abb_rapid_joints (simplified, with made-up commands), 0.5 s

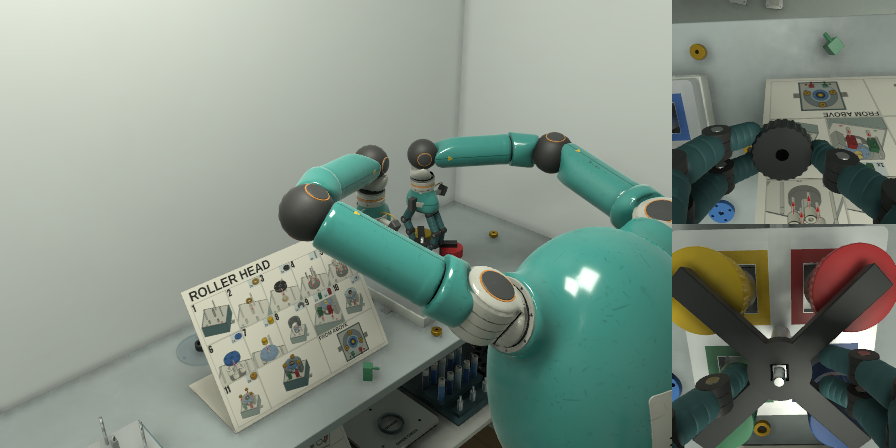R joints 107 35 -80 72 -80 90 49, 532 -37 156, 0 -3 -100, -98 -19 0, 47, tips 0 -33 146, 12 32 147, -12 32 147. L joints 125 73 -97 112 -64 82 154, 415 195 229, 0 0 -100, -7 100 0, 29, tips 0 24 145, 12 -23 146, -12 -22 146. Torso joints 472. Base. Camera -626 893 979, 76 -45 -46, -52 -85 -4
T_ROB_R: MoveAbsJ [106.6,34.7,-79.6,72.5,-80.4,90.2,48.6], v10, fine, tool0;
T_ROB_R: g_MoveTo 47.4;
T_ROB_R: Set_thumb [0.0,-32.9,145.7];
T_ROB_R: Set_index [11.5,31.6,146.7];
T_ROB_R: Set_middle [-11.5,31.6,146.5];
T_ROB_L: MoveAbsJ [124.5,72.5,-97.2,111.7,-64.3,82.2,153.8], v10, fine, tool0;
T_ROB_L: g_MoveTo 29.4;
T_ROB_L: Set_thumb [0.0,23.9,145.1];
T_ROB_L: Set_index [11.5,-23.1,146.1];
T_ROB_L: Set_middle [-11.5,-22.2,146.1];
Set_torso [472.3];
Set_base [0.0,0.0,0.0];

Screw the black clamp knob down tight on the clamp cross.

T_ROB_R: MoveAbsJ [109.5,47.4,-76.1,86.2,-75.7,95.2,52.3], v200, fine, tool0;
T_ROB_R: g_MoveTo 60.1;
T_ROB_R: Set_thumb [0.0,-39.2,145.6];
T_ROB_R: Set_index [11.5,38.0,146.7];
T_ROB_R: Set_middle [-11.5,38.0,146.5];
T_ROB_L: MoveAbsJ [122.8,50.2,-94.9,91.4,-62.8,81.9,156.0], v300, fine, tool0;
T_ROB_L: g_MoveTo 14.0;
T_ROB_L: Set_thumb [0.0,6.3,139.1];
T_ROB_L: Set_index [11.5,-7.5,141.0];
T_ROB_L: Set_middle [-11.5,-11.0,143.0];
Set_base [0.2,0.1,0.0];
